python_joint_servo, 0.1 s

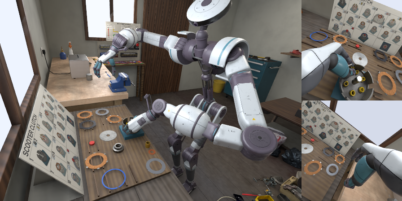R joints 145 82 -122 129 -115 63 -126, 600 -367 286, 0 1 -100, 100 0 0, 86, tips 22 5 153, 30 111 155, 6 112 154. L joints 66 49 -72 125 19 -61 122, 612 18 72, 13 -69 -72, -90 -38 20, 0, tips 22 -43 153, 24 -72 155, 9 -55 81. Torso joints 483. Base. Camera 953 734 647, -51 -74 -44, -84 53 8
right.servo_j([2.534, 1.430, -2.132, 2.253, -2.012, 1.095, -2.199])
right.gripper.move(0.086)
right.move_thumb(0.022, 0.005, 0.153)
right.move_index(0.030, 0.111, 0.155)
right.move_middle(0.006, 0.112, 0.154)
left.servo_j([1.143, 0.848, -1.249, 2.190, 0.338, -1.062, 2.130])
left.gripper.move(0.000)
left.move_thumb(0.022, -0.043, 0.153)
left.move_index(0.024, -0.072, 0.155)
left.move_middle(0.009, -0.055, 0.081)
torso.move(0.483)
base.move(0.000, 0.000, 0.000)

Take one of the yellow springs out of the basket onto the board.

right.servo_j([2.536, 1.431, -2.130, 2.253, -2.010, 1.097, -2.201])
left.servo_j([1.164, 0.853, -1.262, 2.194, 0.345, -1.062, 2.138])
left.move_thumb(0.022, -0.048, 0.151)
left.move_index(0.025, -0.067, 0.153)
